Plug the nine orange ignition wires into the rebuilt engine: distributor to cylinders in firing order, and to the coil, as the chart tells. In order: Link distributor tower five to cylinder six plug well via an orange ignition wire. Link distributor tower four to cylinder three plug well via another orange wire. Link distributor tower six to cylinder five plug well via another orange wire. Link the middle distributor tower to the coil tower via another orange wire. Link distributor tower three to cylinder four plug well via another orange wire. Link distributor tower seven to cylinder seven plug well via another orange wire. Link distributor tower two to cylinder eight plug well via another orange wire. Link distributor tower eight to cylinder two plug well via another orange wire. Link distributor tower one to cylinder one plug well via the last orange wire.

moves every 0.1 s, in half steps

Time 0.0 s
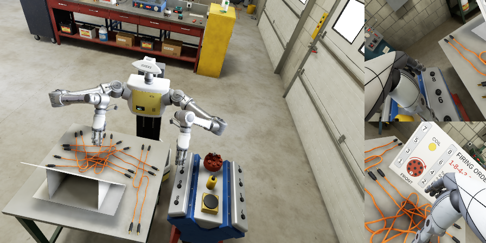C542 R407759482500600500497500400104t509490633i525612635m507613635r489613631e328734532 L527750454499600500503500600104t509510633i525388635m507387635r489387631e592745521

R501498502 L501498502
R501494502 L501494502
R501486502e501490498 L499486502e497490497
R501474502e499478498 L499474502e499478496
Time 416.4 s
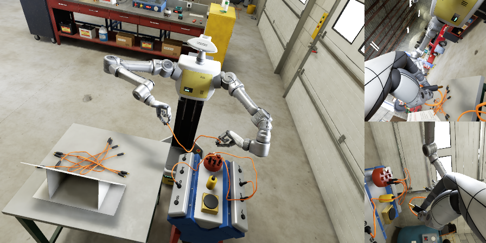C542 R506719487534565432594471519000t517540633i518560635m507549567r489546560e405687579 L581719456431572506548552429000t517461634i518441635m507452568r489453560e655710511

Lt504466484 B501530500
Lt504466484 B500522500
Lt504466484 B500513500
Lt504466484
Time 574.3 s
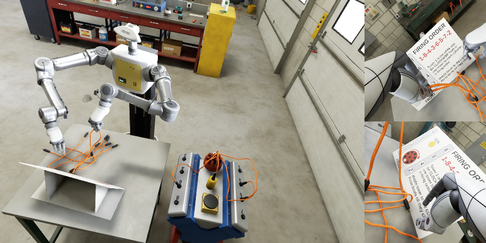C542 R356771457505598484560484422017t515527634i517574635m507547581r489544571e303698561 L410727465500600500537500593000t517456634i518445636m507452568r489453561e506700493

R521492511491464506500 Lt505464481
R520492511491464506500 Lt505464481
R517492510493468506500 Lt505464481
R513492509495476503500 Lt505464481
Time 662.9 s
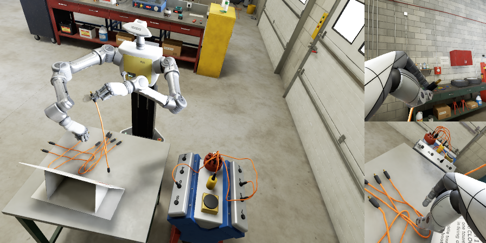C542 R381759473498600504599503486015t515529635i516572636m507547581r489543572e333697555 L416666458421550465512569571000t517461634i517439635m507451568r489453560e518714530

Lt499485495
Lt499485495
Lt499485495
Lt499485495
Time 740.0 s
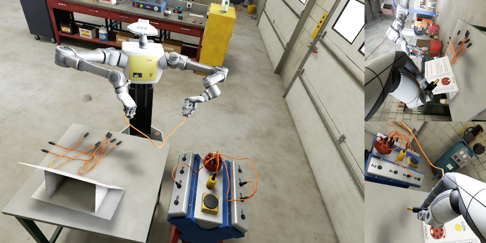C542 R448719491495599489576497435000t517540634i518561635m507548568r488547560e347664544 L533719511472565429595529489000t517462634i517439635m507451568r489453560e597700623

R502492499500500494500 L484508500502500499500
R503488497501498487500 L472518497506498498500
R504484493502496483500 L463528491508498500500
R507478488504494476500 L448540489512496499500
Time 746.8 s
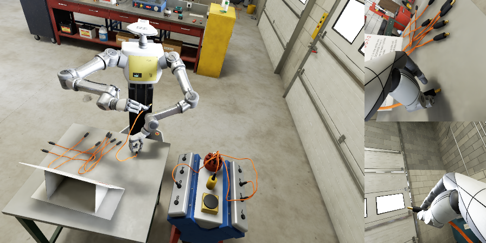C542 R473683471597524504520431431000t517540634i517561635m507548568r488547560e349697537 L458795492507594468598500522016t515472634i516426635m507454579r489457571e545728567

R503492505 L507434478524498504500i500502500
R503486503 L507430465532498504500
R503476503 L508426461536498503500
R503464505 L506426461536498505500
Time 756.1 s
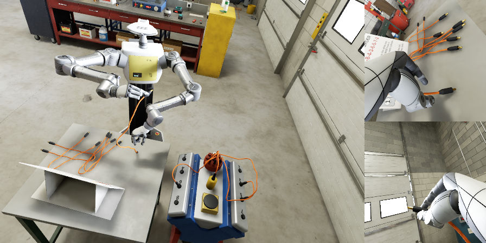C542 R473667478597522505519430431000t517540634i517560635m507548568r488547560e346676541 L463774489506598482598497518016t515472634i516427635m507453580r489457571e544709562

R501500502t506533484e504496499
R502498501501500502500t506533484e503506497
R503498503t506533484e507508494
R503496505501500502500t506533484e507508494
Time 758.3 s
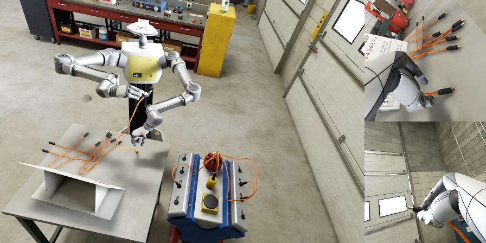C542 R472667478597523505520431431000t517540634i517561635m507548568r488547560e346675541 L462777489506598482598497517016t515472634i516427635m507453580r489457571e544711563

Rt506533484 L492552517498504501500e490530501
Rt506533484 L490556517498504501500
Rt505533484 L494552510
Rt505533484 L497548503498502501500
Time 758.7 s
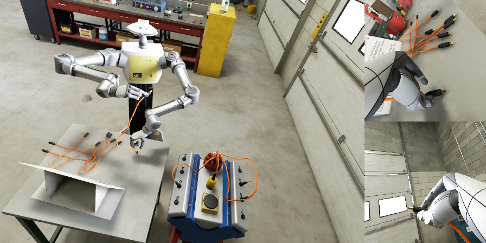C542 R472667478597523505520431431000t517540634i517561635m507548568r488547560e346675541 L460788491505598481599498515016t515472634i516427635m507453580r489457571e543717563

Rt505533484 L499536496
Rt505533484 L502526491
Rt505534484 L504516491
Rt505534484 L502508493
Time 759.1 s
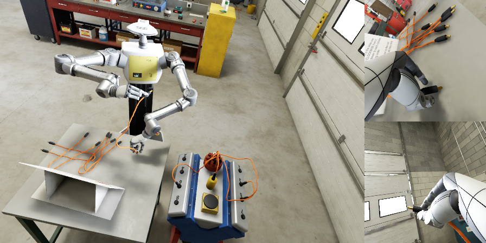C542 R472667478597523505520431431000t517540634i517560635m507548568r488547560e346675541 L460794489505598480599498514016t515472634i516427635m507453580r489457571e540721563

Rt505533484
Rt506534483 L502498501
Rt506534483
Rt506534483
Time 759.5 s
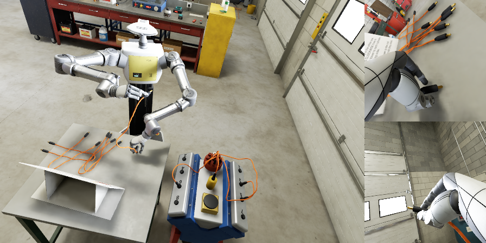C542 R472667478597523505520431431000t517540634i517560635m507548568r488547560e346675541 L460795489505598480599498514016t515472634i516427635m507453580r489457571e539721563

Rt506534483
Rt505534483 Lt500499500i500501500
Rt505534483 Lt501495500i500505500
Rt505534483
Rt505534483 Lt501495500i500505500
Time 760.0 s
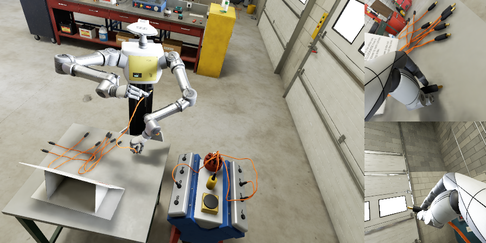C542 R472667478597523505520431431000t517540634i517560635m507548568r488547560e346675541 L460795489505598480599498514009t516467634i517431636m507453580r489457571e539721563

Rt505534483 Lt501496500i501505500
Rt505534483 Lt501496500i501505500
Rt505534483 Lt501496500i501505500
Rt505534483 Lt500500499i500501500
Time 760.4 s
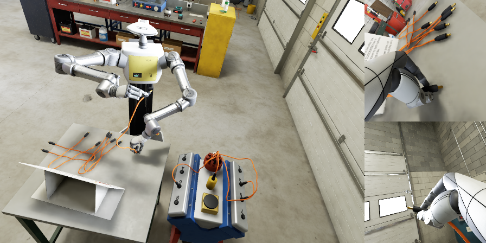C542 R472667478597523505520431431000t517540634i517560635m507548568r488547560e346675541 L460795489505598480599498514004t516464635i517435636m507453580r489457571e539721563

Rt505534483 Lt501488496i502512495m500500499r500500499
Rt505534483 Lt503475490i504525489m500500496r500500497
Rt505534483 Lt504465484i506533482
Rt505534483 Lt504466484i506532483m500500497r500500497
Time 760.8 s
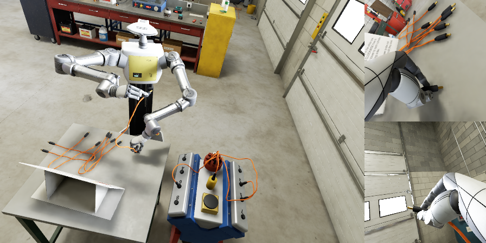C542 R472667478597523505520431431000t517540634i517560635m507548568r488547560e346675541 L460795489505598480599498514000t517461633i518439634m507453577r489457568e539721563

Rt505534483 Lt503468485m500500497r500500497
Rt505534483 Lt503470486i506530484m500500497r500500497
Rt505534483 Lt503470486m500500497r500499497
Rt505534483 Lt503470485m500500497r500499497
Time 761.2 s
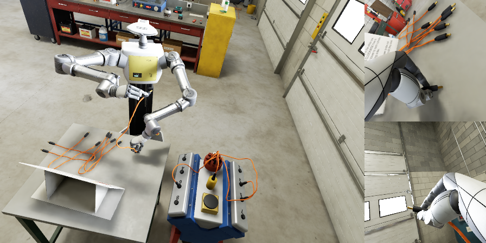C542 R472667478597523505520431431000t517540634i517560635m507548568r488547560e346675541 L460795489505598480599498514000t517460633i517439634m507452573r489456565e539721563

Rt505534483 Lt503470485m500500497r500499497
Rt505534483 Lt503470486m500500497r500499497
Rt505534483 Lt503470486m500500497
Rt505534483 L503492503t503470486m500500497r500499498
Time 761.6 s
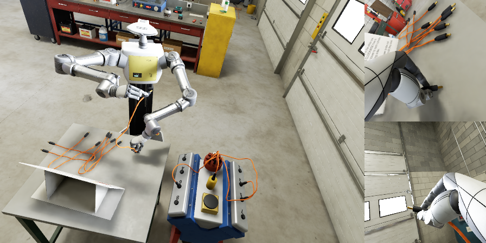C542 R472667478597523505520431431000t517540634i517560635m507548568r488547560e346675541 L460795489505598480599498514000t517460633i517439634m507452570r489455561e539721563

Rt505534483 L503486503t503470486m500499497r500498499
Rt505534483 L503472503t503470486
Rt505534483 L501460504t503470486
Rt505534483 L499458502t502470486
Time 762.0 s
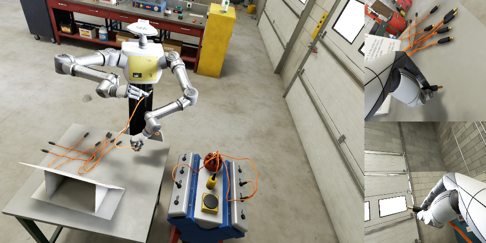C542 R472667478597523505520431431000t517540634i517560635m507548568r488547560e346675541 L460789489505598480599498514000t517460633i517439634m507451567r489453560e541719563

Rt505534483 L501468502t502470486
Rt505534483 L503484503t502470486e497488497
Rt505534483 Lt502470486
Rt505534483 Lt502470486
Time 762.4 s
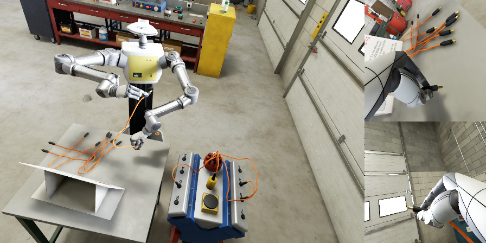C542 R472667478597523505520431431000t517540634i517560635m507548568r488547560e346675541 L460787489505598480599498514000t517460633i517439634m507451567r489453560e541716562

Rt505534483 Lt502470486
Rt505534483 Lt502470486
Rt505534483 Lt502470486
Rt505534483 Lt502470486
Rt505534483 Lt502470486
R503498505498500501500t505534483 L503494503t502470486
R503504505492500502500t505534483 L505482505498500501500t502470486
R502510506485498506500t505534483 L512466505497502503500t502470486
R500520508478496510500t505534483 L523446509497504505500t502470486
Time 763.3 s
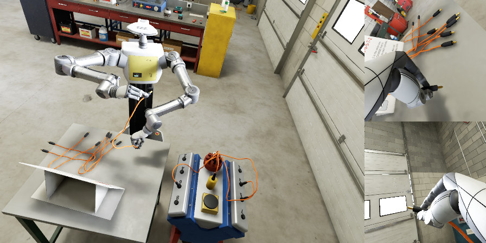C542 R472668478597525504522428434000t517540634i517560635m507548568r488547560e346677541 L461783489504598479599499514000t517460633i517439634m507451567r489453560e543714563

R498528509471498514500t505534483 L532428510498504507500t502470486
R496534509467498515500t505534483e501582489 L534418512496504507500t502470486
R497532513464498513500t505534483e500556494 L535414514496506507500t502470486
R500536516464500513500t505534483e499526498 L537412513496506507500t502470486
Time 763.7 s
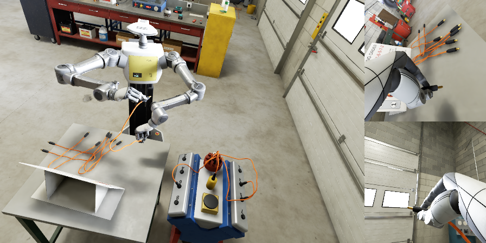C542 R471676478593536498531417453000t517540634i517560635m507548568r488547560e344691540 L467768491499597476599504511000t517460633i517439634m507451567r489453560e553708567

R500536516464500513500t505534483e500498500 L536412511498506507500t502470486
R500536515465502515500t505534483 L537412513498506509500t502470486
R497536513465504517500t505534483 L537412513498506509500t502470486i506531484e532468521
R497536513465506517500t505534483 L543418514496506509500t501470486e535466522
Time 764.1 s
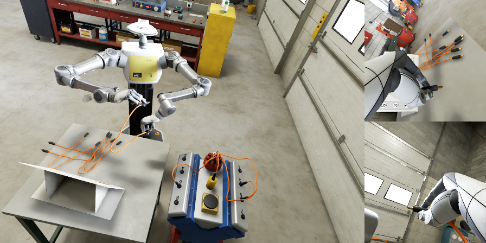C542 R470684479589544486539412474000t517540634i517560635m507548568r488547560e343693540 L475750493492596473599510506000t517460633i517439634m507451567r489453560e561700571

R497534513467508517500t505534483 L552424516496506507500t501470486e538476525
R499538513470510518500t505534483 L563436519496506507500t502470486e542490533
R502534514470512518500t505534483 L573446520498506509500t502470486
R502538516472514520500t505534483 L581460524498506509500t502470486i506531483
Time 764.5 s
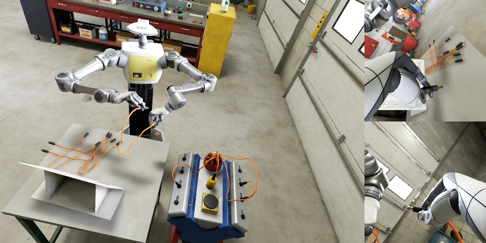C542 R468692480581549469549414492000t517540634i517560635m507548568r488547560e342708541 L486736497486594470599515502000t517460633i518439635m507451567r489453560e570696579

R499536513477518523500t505534483 L585466525498506507500t502470486
R499534511486522524500t505534483 L586468527496506507500t502470486e543500545
R499532511491526523500t505534483 L585468525496504509500t501470486e540500543
R495530512500526523500t505534483 L587468525498504509500t501470486e535504540
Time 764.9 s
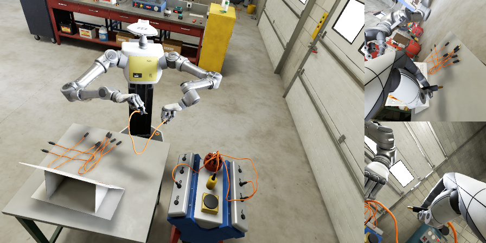C542 R467700481566557451562422493000t517540634i517560635m507548568r488547560e347726543 L503730502480592468598521498000t517460633i517439634m507451567r489453560e580696590

R491526513507526525500t505534483e512514499 L587468525498506507500t501470486e531502539
R485524514513526526500t505534483e516498490 L585470525498506507500t501470486e528502538
R481518513519524524500t505534483e511484487 L583470524498506507500t501470486e524500535
R477516514523522523500t505534483 L581470524498506507500t501470486e519500534
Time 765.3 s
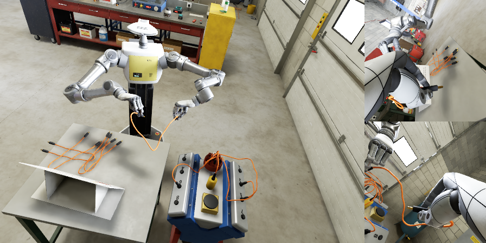C542 R464706483546571446572435475000t517540634i517560635m507548568r488547560e349727542 L521723507474590466596526493000t517460633i517439634m507451567r489453560e587695600

R475518517525520525500t505534483 L574474522498506507500t501470486
R475516515525518525500t505534483 L554480517497504505500t501470486
R475520515527516524500t505534483 L532488510t501470486
R474516513529516523500t505534483 L514492505t501470486
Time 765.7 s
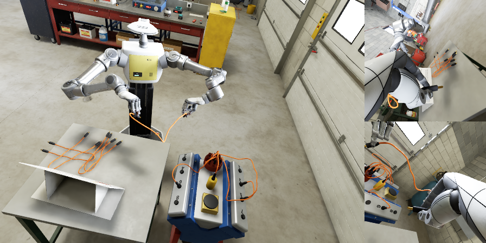C542 R458711486526586456577454455000t517540634i517560635m507548568r488547560e349718540 L533719510469588465595529490000t517460633i517439634m507451567r489453560e590695605

R472516513529514523500t505534483 Lt501470486
R474516513529512523500t505534483 Lt501471486
R474516511530512521500t505534483 L499498502t501471486
R476518510530512521500t505534483 Lt501470486
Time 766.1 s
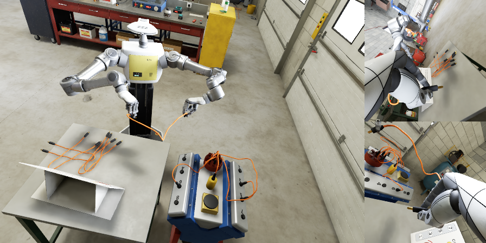C542 R452715489507596473577478441000t517540634i517560635m507548568r488547560e350708537 L533719510470589465595529490000t517460633i517439634m507451567r489453560e590695605

R478516512526508520500t505534483 Lt501470486
R482510509521506515500t505534483 Lt501471486
R487506507513504511500t505534483 Lt501471486
R493502504t505534483 Lt501471486
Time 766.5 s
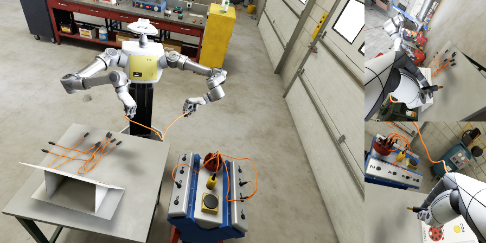C542 R448719491495599488576496435000t517540634i517560635m507548568r488547560e352703536 L533719510470589465595529490000t517460633i517439634m507451567r489453560e590695605

Rt505534483 Lt500471486
Rt505534483 Lt500471486
Rt505534483 Lt500471486
Rt505534483 Lt500471486
Rt505534483 Lt500471486
R496500501t505534483 L496498501t500471486
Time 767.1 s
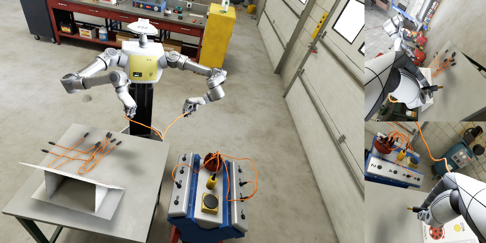C542 R448719491494599488576497435000t517540634i517560635m507548568r488547560e352703536 L533719510470589465595529490000t517460633i517439634m507451567r489453560e590695605

R494500500t505534483 L494498502t500471486
R494500500t505534483 L494498502t500471486
Rt505534483 Lt500471486
Rt505534483 Lt500471486
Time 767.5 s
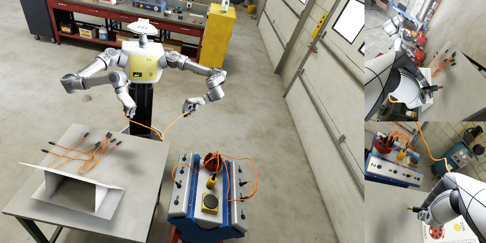C542 R448719491494599488576497435000t517540634i517560635m507548568r488547560e352703536 L533719510470589465595529490000t517460633i517439634m507451567r489453560e590695605

Rt505534483 Lt500471486
Rt505534483 Lt500471486
Rt505534483 Lt500471486
Rt505534483 Lt500471486 B500501500
Rt505534483 Lt500471486 B500506498
Rt505534483 L499498502t500471486 B501514495
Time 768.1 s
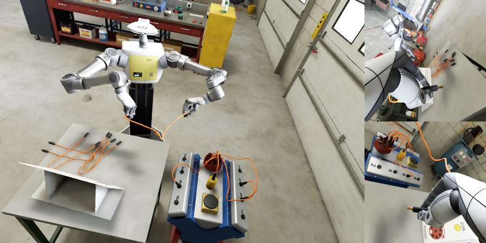C542 R448719491494599488576497435000t517540634i517560635m507548568r488547560e353703536 L533719510470589465595529490000t517460633i517439634m507451567r489453560e591695605

Rt505534483 Lt500471486i506531482 B502522491
Rt505534483 Lt500471486 B502530488
Rt505534483 Lt500471486 B502539485
Rt505534483 Lt500471487 B503546483
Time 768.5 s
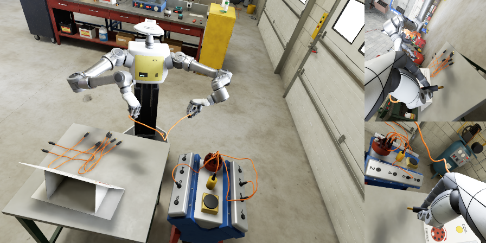C542 R455719493494599489573497432000t517540634i517560635m507548568r488547560e361703541 L541719509468589467595528486000t517460633i518440634m507451567r489453560e601695602

Rt505534483 Lt500471486i505531483 B504552480
Rt505534483 Lt500471486 B504557478
Rt505534483 L501500502501500502500t500471486 B504562476
Rt505534483 Lt500471486 B505566475
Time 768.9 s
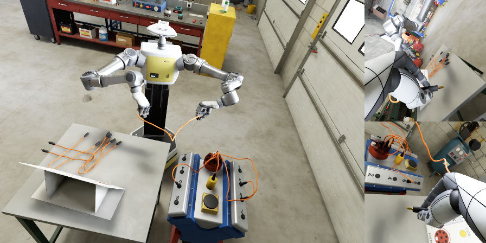C542 R469719496493599489569497427000t517540634i517560635m507548568r488547560e377703550 L555719506466589469594529480000t517460633i518440634m507451567r489453560e620695595

Rt505534483 Lt500471486 B506570473
Rt505534483 Lt500471486 B506572472
Rt505534483 L502498501t500471486 B506573472
Rt505534483 Lt500471486 B505572472
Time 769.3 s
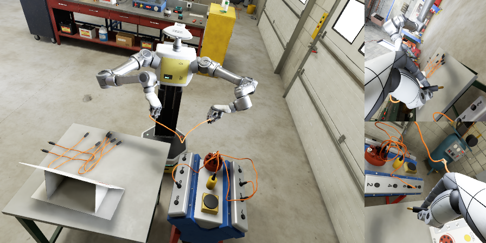C542 R486719498492599490563497422000t517540634i517560635m507548568r488547560e397703559 L573719501463589472592529473000t517460633i518440634m507451567r489453560e644696585

Rt505534483 Lt500471486 B505571473
Rt505534483 Lt500471486 B505570473
Rt505534483 Lt500471486 B505567475
Rt505534483 Lt500470487 B505563476
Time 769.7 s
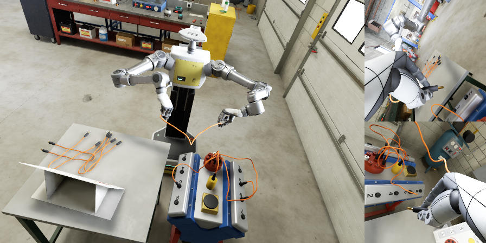C542 R502719499491599490557497418000t517540634i517560635m507548568r488547560e419703566 L589719495461589475589529466000t517460633i518440634m507451567r489453560e666696573

Rt505534483 Lt500471487 B505557478
Rt505534483 Lt500471486 B504552480
Rt505534483 Lt500470486 B503545482
Rt505534483 Lt500470486 B502539485
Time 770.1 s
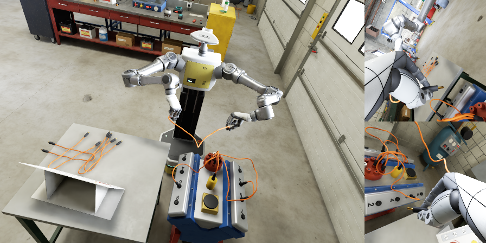C542 R513719498491599491552497414000t517540634i517560635m507548568r488547560e435703571 L600719490460589477587530461000t517460633i518440634m507451567r489453560e683696563

Rt505534483 Lt500470486 B502531488
Rt505534483 Lt500470486 B502523491
Rt505534483 Lt500470486 B501514494
Rt505534483 Lt500470486 B500506498
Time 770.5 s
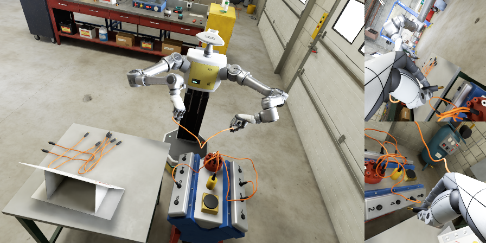C542 R518719498490599491550497413000t517540634i517560635m507548568r488547560e443703573 L605719487459589478586530459000t517460633i518440634m507451567r489453560e690695558

Rt505534483 Lt500470486
Rt505534483 Lt500470486
Rt505534483 Lt500470486
Rt505534483 Lt500470486
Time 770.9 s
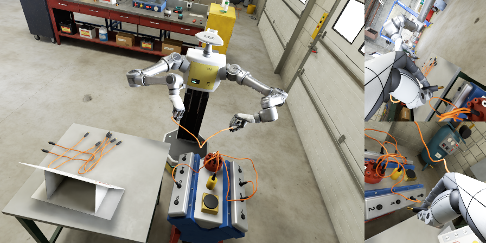C542 R518719498491599491550497413000t517540634i517560635m507548568r488547560e443703573 L604719488459589478586529459000t517460633i518440634m507451567r489453560e690696558

Rt505534483 Lt500470486
Rt505534483 Lt500470486
Rt505534483 Lt500470486
Rt505534483 Lt500470486
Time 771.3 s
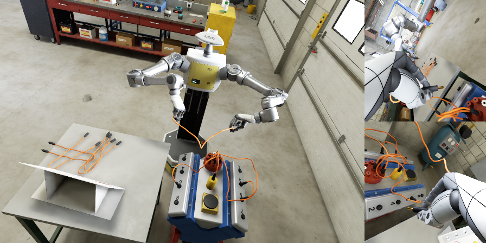C542 R518719498490599491550497413000t517540634i517560635m507548568r488547560e443703573 L605719488459589478586529459000t517460633i518440634m507451567r489453560e690696558

Rt505534483 Lt500470486
Rt505534483 Lt500470486
Rt505534483 Lt500470486
Rt505534483 Lt500470486
Rt505534483 Lt500470486
Rt505534483 Lt500470486
Rt505534483 Lt500470486
Rt505534483 Lt500470486
Rt505534483 Lt501470486
Rt505534483 Lt501470486
Rt505534483 Lt501470486
Rt505534483 Lt501470486
Rt505534483 Lt501470486
Rt505534483 Lt501470486
Rt505534483 Lt501470486
Rt505534483 Lt501470486
Rt505534483 Lt501470486
Rt505534483 Lt501470486
Rt505534483 Lt501470486
Rt505534483 Lt501470486
Rt505534483 Lt501470486
Rt505534483 Lt501470486
Rt505534483 Lt501470486
Rt505534483 Lt501470486
Rt505534483 Lt501470486
Rt505534483 Lt501470486
Rt505534483 Lt501470486
Rt505534483 Lt501470486
Rt505534483 Lt501470486
Rt505534483 Lt501470486
Rt505534483 Lt501470486
Rt505534483 Lt501470486
Rt505534483 Lt501470486
Rt505534483 Lt501470486
Rt505534483 Lt501470486
Rt505534483 Lt501470486
Rt505534483 Lt501470486
Rt505534483 Lt501470486
Rt505534483 Lt501470486
Rt505534483 Lt501470486
R499500502t505534483 L499500502t501470486
